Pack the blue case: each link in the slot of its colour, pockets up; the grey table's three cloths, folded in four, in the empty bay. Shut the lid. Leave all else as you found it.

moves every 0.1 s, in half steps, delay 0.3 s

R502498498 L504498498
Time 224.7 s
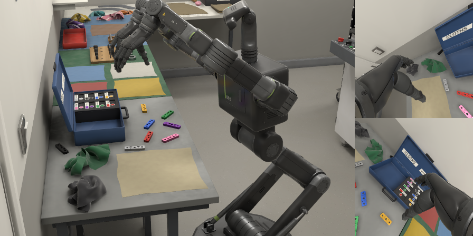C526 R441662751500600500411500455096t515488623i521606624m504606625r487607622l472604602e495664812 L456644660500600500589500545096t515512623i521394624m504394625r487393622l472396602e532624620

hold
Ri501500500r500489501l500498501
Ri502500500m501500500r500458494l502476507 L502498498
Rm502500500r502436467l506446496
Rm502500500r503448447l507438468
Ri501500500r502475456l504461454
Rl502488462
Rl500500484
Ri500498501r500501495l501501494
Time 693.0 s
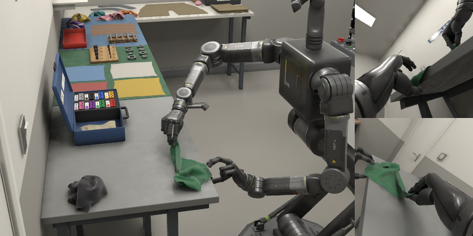C526 R492725659483585449473447420000t516543625i524551626m505544624r490543556l478542551e537671769 L527740626406501467500600500058t515490625i524417625m506417625r490460566l479461560e640738613

L504490494
L506490496
L508492498
L510492500
L512490503e512500505
L514490505
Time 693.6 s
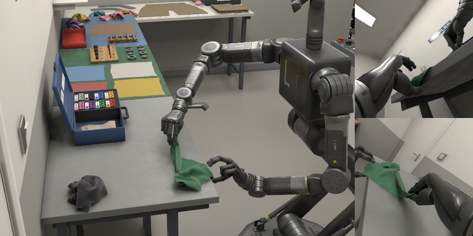C526 R492725659483585449473447420000t516543625i524551626m505544624r490543556l478542551e537671769 L528738626406501467500600500058t515490625i524417625m506417625r490460566l479461560e641737612

L516490505
L520488503
L520486503
L520484503
L518482503
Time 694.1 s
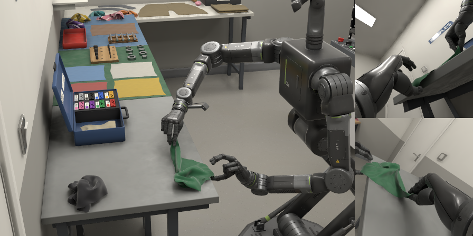C526 R492725659483585449473447420000t516543625i524551626m505544624r490543556l478542551e537671769 L531736626406501467501600500058t515490625i524417625m506417625r490460566l479461560e644737612

L514482503
L512480503
L508482500
L506484500
L502490500
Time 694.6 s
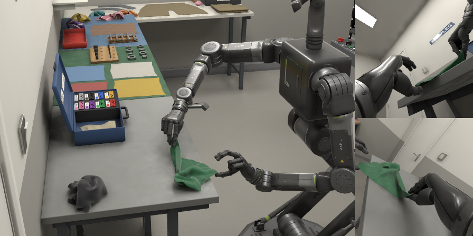C526 R492725659483585449473447420000t516543625i524551626m505544624r490543556l478542551e537671769 L535733627406501467501600500058t515490625i524417625m506417625r490460566l479461560e649736611

hold
hold
hold
Lt500495500i500506500m500505500
L500502502t500489500i500511500m500511500
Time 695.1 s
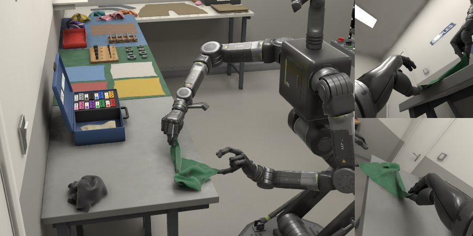C526 R492725659483585449473447420000t516543625i524551626m505544624r490543556l478542551e537671769 L536730627406501467501600500058t515490625i524417625m506417625r490460566l479461560e650736610

L496504502t500489500i500512500m500512500
L492506500t500489500i500507500m500510500
L488504499t500496500i500505500m500504500
L486504499t500496499i500503500m500503500
L486506499
L488506499t500492498i500504499m500504499r500500498l500500498
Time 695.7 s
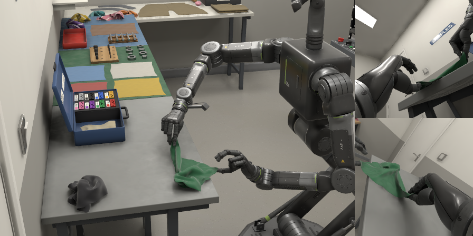C526 R492725659483585449473447420000t516543625i524551626m505544624r490543556l478542551e537671769 L535731627406501467500600500033t515477625i524429625m506430625r490460566l479461560e649736610

L488504499t500499500i500501500m500501500r499500500l499500500
L490504502t500495499i500503499m500503499r500500499l500500499
L494504502t500503501i500499501m500498501r500500501l500500501
L498504500
L500504500m500498501
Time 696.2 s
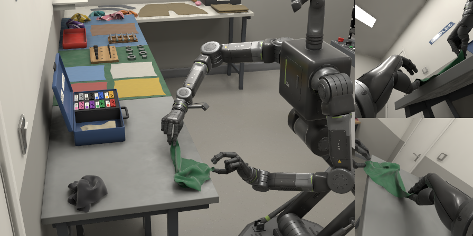C526 R492725659483585449473447420000t516543625i524551626m505544624r490543556l478542551e537671769 L531733627406500467500600500024t515472624i524433625m506433625r490460565l479461559e646737611

hold
hold
L500500500
hold
hold
hold
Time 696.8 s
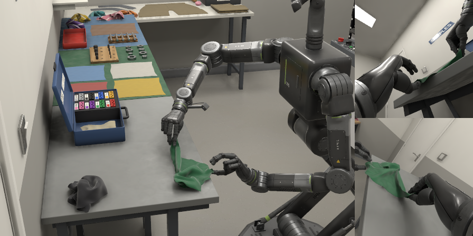C526 R492725659483585449473447420000t516543625i524551626m505544624r490543556l478542551e537671769 L531734627406501467500600500027t515474624i524433626m506432625r490460566l479461560e644737611

L506498500
L510498500
L512498499
L512500499
L510502498
L508506500
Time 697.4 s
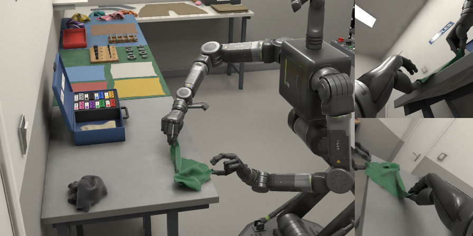C526 R492725659483585449473447420000t516543625i524551626m505544624r490543556l478542551e537671769 L531734627406501467500600500027t515474624i524433626m506432625r490460566l479461560e645737611

L506506500e504502506
L502508500e502502508
L500506498
L498504498
hold
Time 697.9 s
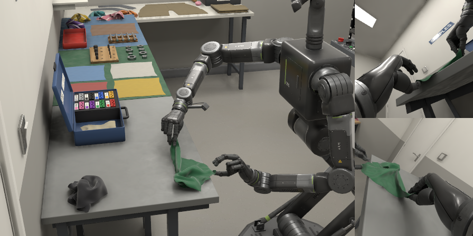C526 R492725659483585449473447420000t516543625i524551626m505544624r490543556l478542551e537671769 L533735627406501467500600500027t515474624i524433626m506432625r490460566l479461560e647737611

hold
hold
L506500500t500505500i500495500m500495500
L510502500t500511500i500489500m500489500
L512506501t500514500i500485500m500486500
L510508502
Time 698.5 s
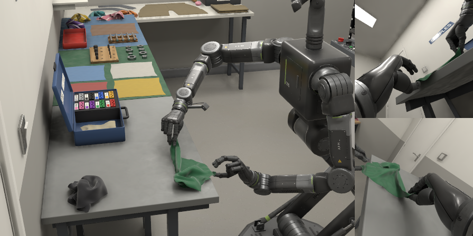C526 R492725659483585449473447420000t516543625i524551626m505544624r490543556l478542551e537671769 L533736627406501467500600500027t515474624i524433626m506432625r490460566l479461560e646737612

L508514502
L504518500
L500518500
L496516500
L490510498
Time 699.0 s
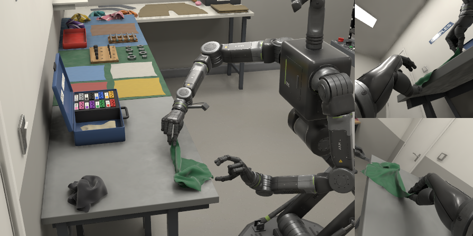C526 R492725659483585449473447420000t516543625i524551626m505544624r490543556l478542551e537671769 L535739627406501467500600500056t515488624i524417626m506418625r490460566l479461560e647737612

L488506497
L492502498
L498500500
hold
hold
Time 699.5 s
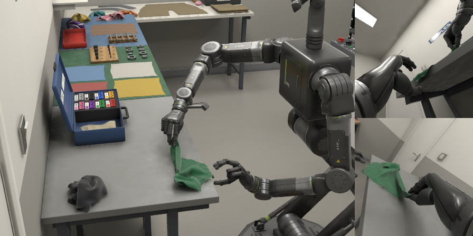C526 R492725659483585449473447420000t516543625i524551626m505544624r490543556l478542551e537671769 L534742627406500467500600500057t515489624i524417626m506417625r490460566l479461560e645737613

L494494500
L486490499
L480490497
L480492497
L484490497
L490488498
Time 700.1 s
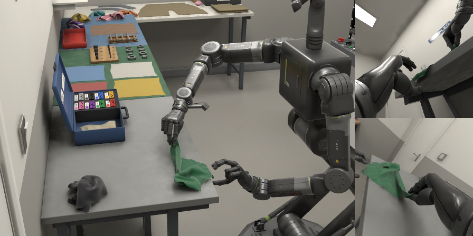C526 R492725659483585449473447420000t516543625i524551626m505544624r490543556l478542551e537671769 L532742627406501467500600500057t515489624i524417626m506417625r490460566l479461560e643737613

L496486498
L502484500
L506482502
L508484502
L508482500
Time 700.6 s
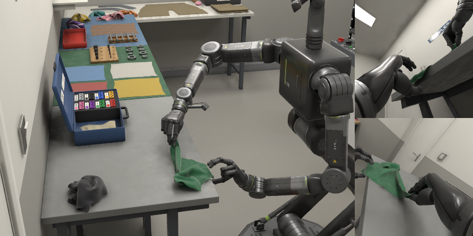C526 R492725659483585449473447420000t516543625i524551626m505544624r490543556l478542551e537671769 L528740626406501467501600500057t515489624i524417626m506417625r490460566l479461560e641737612

L510482500
L510482502
L510482502e514500503
L508482502
L506482502
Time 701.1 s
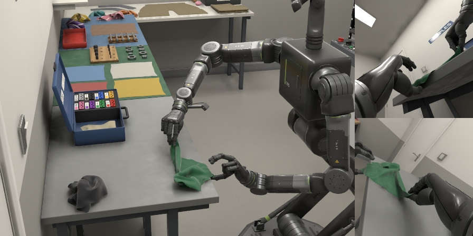C526 R492725659483585449473447420000t516543625i524551626m505544624r490543556l478542551e537671769 L530735626406501467501600500057t515489624i524417626m506417625r490460566l479461560e643737611

L504484502
L502484500
hold
hold
hold
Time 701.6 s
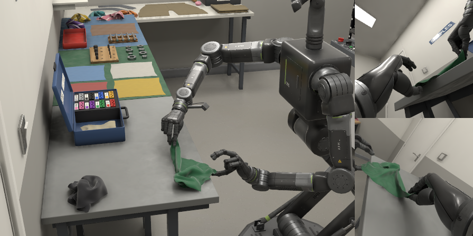C526 R492725659483585449473447420000t516543625i524551626m505544624r490543556l478542551e537671769 L531731627406501467501600501057t515489624i524417626m506417625r490460566l479461560e646737611

L500498500t500493500i500504500m500505500
L498498500
L498500500i500504500m500505500
L498504500t500496500i500506500m500505500
L500504500t500497500m500505500
L500504500t500497500i500506500m500505500
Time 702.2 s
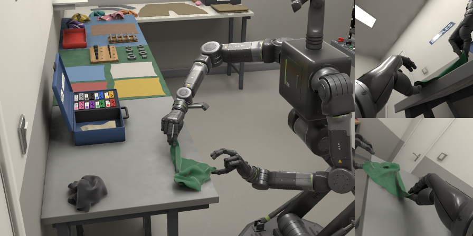C526 R492725659483585449473447420000t516543625i524551626m505544624r490543556l478542551e537671769 L531730627406501467500600500049t515484624i524420626m506421626r490460566l479461560e646737611

L502506502t500497500i500507500m500505500
L502506502t500496500i500507500m500505500
L500506500t500496500i500507500m500505500
L498504498t500496500i500507500m500505500
L500504500t500496500i500507500m500506500
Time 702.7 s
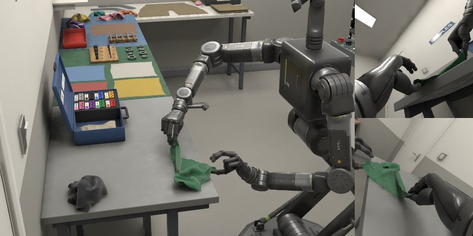C526 R492725659483585449473447420000t516543625i524551626m505544624r490543556l478542551e537671769 L531732627406501467500600500037t515479624i524428626m506428626r490460566l479461560e645737611

L500504500t500496500i500507500m500506500
L502506500t499496500i500507499m500506500
L502506500t499495500i500507499m500506500
L502506500t500495500i500507500m500506500
L500504500t500495500i500505500m500506500
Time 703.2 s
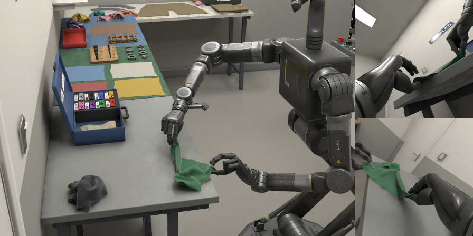C526 R492725659483585449473447420000t516543625i524551626m505544624r490543556l478542551e537671769 L530734627406501467501600500021t516474624i524439626m506436626r490460566l479461560e645737611

L500504500t500495500i500506500m500506500
L500504500t500495500i500506499m500506500
L500506500t500495500i500506499m500506500
L502506500t500495500m500506500
L502504500t500494500
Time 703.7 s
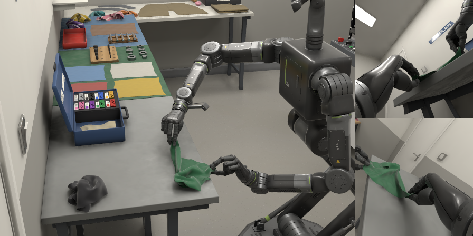C526 R492725659483585449473447420000t516543625i524551626m505544624r490543556l478542551e537671769 L530735627406501467500600500005t515467625i524448626m506446626r490460566l479461560e644737612

L502504500t500493499m500503499
Lt500491499
Lt501491497i498502499m499505497
L500500500t501485495i497505498m499509495r500500498l500499498
Lt502478491i496509496m498512493r500500497l501500497
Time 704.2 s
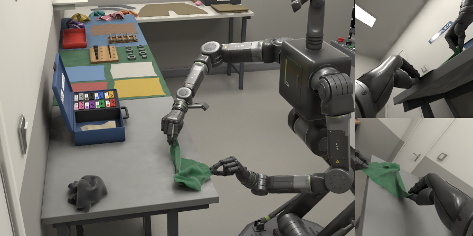C526 R492725659483585449473447420000t516543625i524551626m505544624r490543556l478542551e537671769 L530737626406501467500600500000t515463626i525452625m507451627r490460566l479461560e644737612

Li497510496m498512493l501500497
Lr500500497l501499497
Lr500500497l501500498
Lt502478491l500500498
Lr500500497l500500498
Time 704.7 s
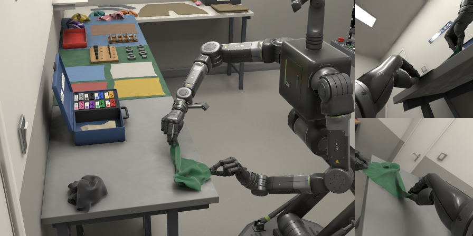C526 R492725659483585449473447420000t516543625i524551626m505544624r490543556l478542551e537671769 L530737626406501467500600500000t515461625i524452625m508451626r490460563l479461557e643737612

Ll500500498
Lr500499497l500499498
Ll500499498
R500494500 L502494502
R498488498502500500500 L502490502500500496500r500499499l500499499
R496482498 L500482500502498490500l500499499
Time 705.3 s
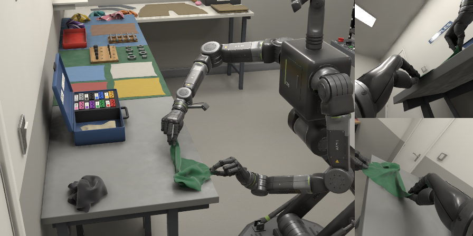C526 R492725659483585449473447420000t516543625i524551626m505544624r490543556l478542551e537671769 L530737626406501467500600500000t515461625i524453625m508451626r490459558l479460553e643737612

R494476496504500498500 L500474500505496484500r499499499
R490470496 L500464500507496480500r499499499e533500516
R488464493504500498500 L500458502509498476500e537502524
R488460495 L500456500509498476500r500499499e534502534
R486454493504500498500 L498456502509498476500e530504543
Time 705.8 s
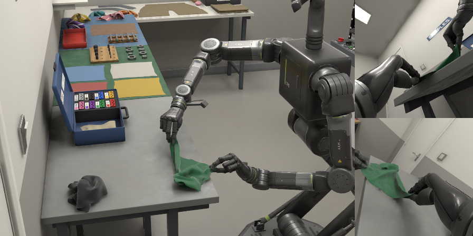C526 R491721659484586451472448419000t516543624i524551626m505544624r490543556l478542551e536666768 L530734627407509466509600503000t515461625i524453625m508451626r490458557l478458551e646737612

R484450493504502498500 L496456500509496474500e520506549
R482450493504502500500 L494454500509496474500e508508548
R482450493504502500500 L492452500509496476500e494508540
R484450493504502498500 L488448499509496478500e477508525
R482450493504502498500 L486448497509496476500e458508500
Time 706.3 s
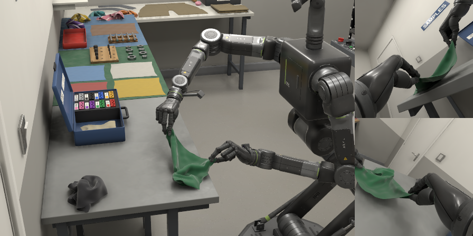C526 R487711657484587454471451418000t516543624i524552626m505544624r490543556l478542551e535654763 L529724627412532465530595512000t515461625i524453625m508451627r490457556l478458551e654738622

R482452493504502498500 L486452497509496474500e441506477
R482452493504502498500e505460480 L488452499511496474500e426502463
R484450493504502500500e507464482 L488454499511496474500e416498462
R486452495504502500500 L486452499509496474500e405494468
R486450495 L486452499509496474500e399488473
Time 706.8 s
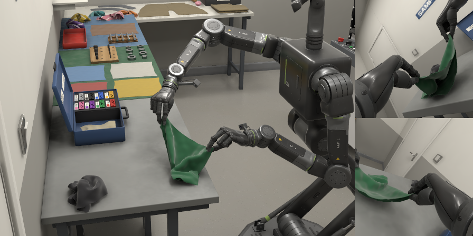C526 R482699656485589457469454417000t516543624i524552626m505544624r490543556l478542551e535642758 L526712626422552466548585522000t515461625i524452625m508450627r490457556l478458551e646740625

R486448497502502500500 L486448499509496476500e391480479
R486450497 L488446499511496476500e389472483
R488448497502502500500 L486438497511498476500e379460478
R486450497 L486432495511498478500e379450484
R488450497502502498500 L486428493509496480500e381438485
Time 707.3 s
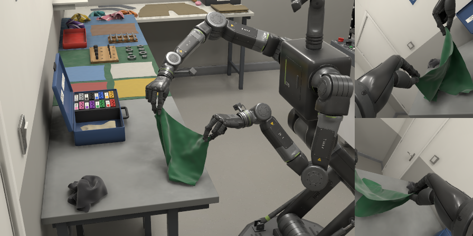C526 R478687654484590460468457416000t516543624i524552626m505544624r490543556l478542551e537633754 L523701626436571469563571531000t515460625i524452625m508450627r490457556l478458551e622737617

R488448497 L488426495509496480500e384428491
R488448497500504500500 L486424493509496480500e394426505
R488450497 L486422493511498480500
R488452497 L486426495511498482500e416434548
R490458500502502500500 L488432495509498484500e431452609
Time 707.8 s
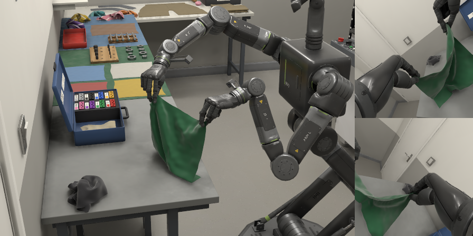C526 R474674654485591461466458416000t516543624i524552626m505544624r490543556l478542551e540626749 L520685625451583475574555539000t515460625i525452625m508450627r490457556l478458551e593724612

R492462500 L488436495507498484500e441454653
R492462500e500500490 L490436498507496482500e447434658
R492466500500502500500e496506492 L490438498507496482500e454420626
R494472500e496506492 L492450498505498486500e468428585
R498480498e498502492 L496468496502498492500e484452547
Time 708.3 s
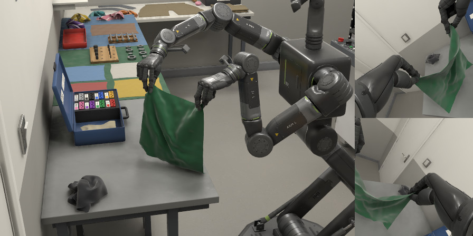C526 R471664653484591462464459416000t516543624i524552626m505544624r490543556l478542551e542621745 L516668623465592482581540544000t515460625i525452625m508450627r490457556l478458551e572709631

R500488496e498504496 L500484494e493478522
hold
L502498498
hold
hold
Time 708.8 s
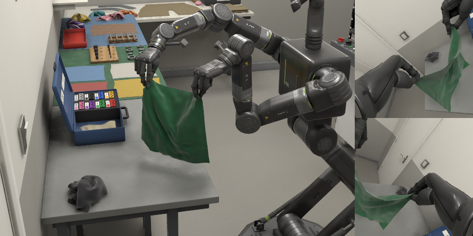C526 R469659653484591462464459416000t516543624i524552626m505544624r490543556l478542551e541622744 L515659623473595485583531546000t515460625i525452625m508450627r490457556l478458551e564694651

hold
hold
hold
hold
R504496498 L502498496
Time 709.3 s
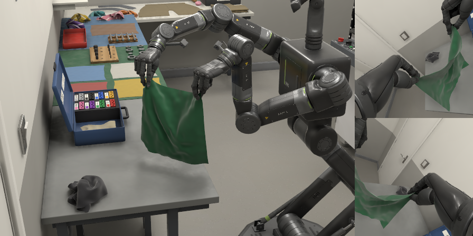C526 R469659653484591462464459416000t516543624i524552626m505544624r490543556l478542551e541622744 L515659623473595485583531546000t515460625i525452625m508450627r490457556l478458551e564694651

R504496496
L504496498
R504498498
hold
L502498500
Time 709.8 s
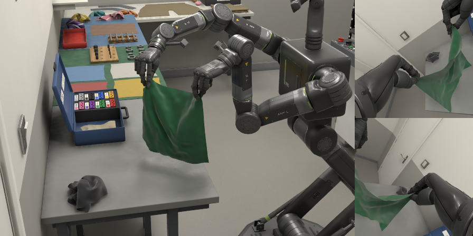C526 R469659652484591462464459416000t516543624i524552626m505544624r490543556l478542551e541622744 L515659623473595485583531546000t515460625i525452625m508450627r490457556l478458551e564694651

hold
R502498500
hold
hold
hold
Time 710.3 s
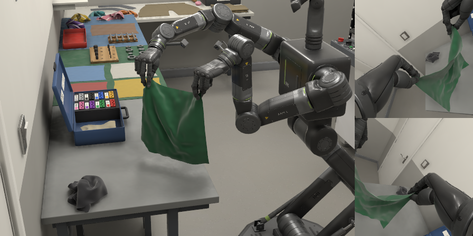C526 R470659652484591462464459416000t516543624i524552626m505544624r490543556l478542551e541622744 L515659623473595485583531546000t515460625i525452625m508450627r490457556l478458551e564694651

hold
hold
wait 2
B503505500
B511516500
B520528500
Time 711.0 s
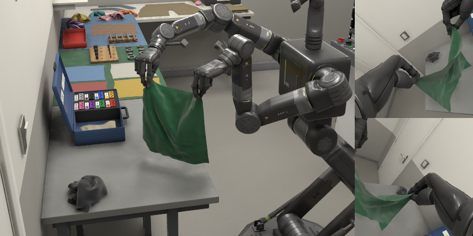C526 R469659652484591462464459416000t516543624i524552626m505544624r490543556l478542551e541622744 L515659623473595485583531546000t515460625i525452625m508450627r490457556l478458551e564694651

B526537500
B529542500
B528540500
B523533500
B514520500
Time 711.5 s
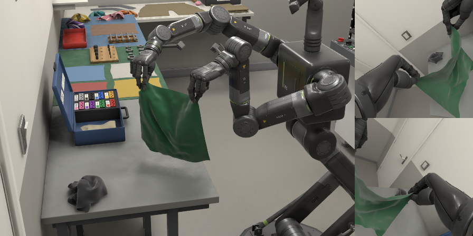C526 R465659641483591462464459417000t516543624i524552626m505544624r490543556l478542551e536622731 L510659611473595485583531546000t515460625i525452625m508450627r490457556l478458551e559694639

hold
hold
hold
hold
hold
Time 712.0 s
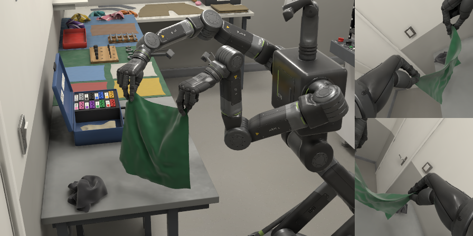C526 R457659623484591463464459416000t516543624i524552626m505544624r490543556l478542551e529621716 L502659593473595485583531546000t515460625i525452625m508450627r490457556l478458551e552694623

hold
hold
hold
hold
hold
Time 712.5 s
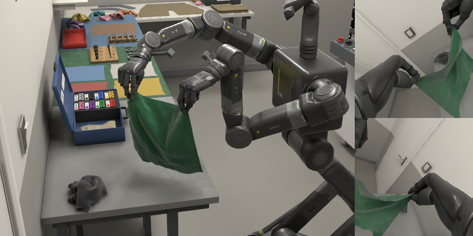C526 R457659624484591462464459416000t516543624i524552626m505544624r490543556l478542551e529622715 L502659595473595485583531547000t515460625i525452625m508450627r490457556l478458551e552694623

hold
hold
hold
hold
hold
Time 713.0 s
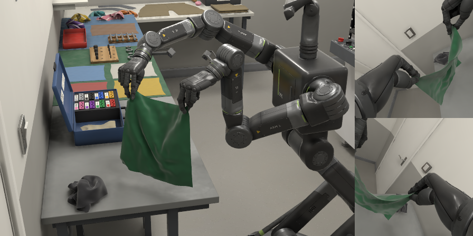C526 R457659625484591462464459416000t516543624i524552626m505544624r490543556l478542551e529622716 L503659595473595485583531546000t515460625i525452625m508450627r490457556l478458551e552694623

hold
hold
hold
hold
L504498500500502504500
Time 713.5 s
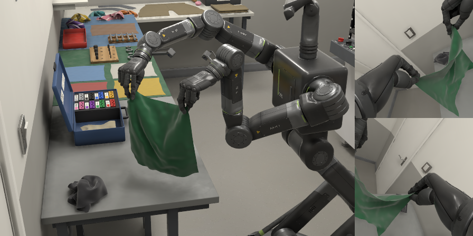C526 R457659624484591462464459416000t516543624i524552626m505544624r490543556l478542551e529622716 L503659595473595485583531546000t515460625i525452625m508450627r490457556l478458551e552694623

L504498498498504506500e505514486
L506500498495506512500e507524472
L508500498493508516500e510532462
L508502498493510518500e514536461
L508500498493510518500e514534457
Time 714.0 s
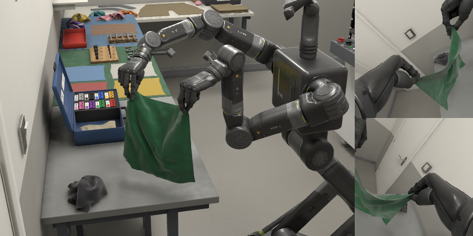C526 R457659625484591462464459416000t516543624i524552626m505544624r490543556l478542551e529622716 L503659595471594485583533545000t515460625i525452625m508450627r490457556l478458551e552695622

L508500498493510518500e518536455
L508502498493512518500e520536455
L506500498493512520500e522536453
L506502498493510520500e526536449
L506500498493510518500e528532449
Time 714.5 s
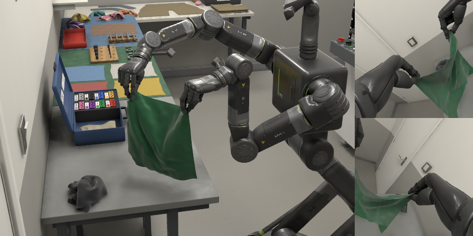C526 R457659624484591462464459416000t516543624i524552626m505544624r490543556l478542551e529622716 L504659595456588481580548536000t515460625i524452625m508450627r490457556l478458551e556704612

L508500498495510518500e530530449
L508502500495510516500e528528455
L506502500495508512500e524522465
hold
hold
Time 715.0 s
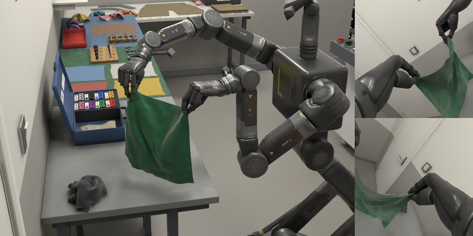C526 R457659624484591462464459416000t516543624i524552626m505544624r490543556l478542551e529622716 L504659594441578481574562525000t515460625i524453625m508450627r490457556l478458551e563712600

L502498502500500502500
hold
hold
hold
hold
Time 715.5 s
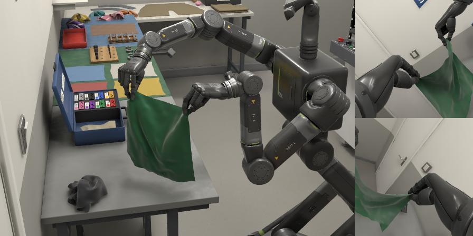C526 R457659624484591462464459416000t516543624i524552626m505544624r490543556l478542551e529622716 L504660594436574481571567521000t515460625i524453625m508450627r490457556l478458551e566715595

hold
hold
L500498502
hold
hold
hold
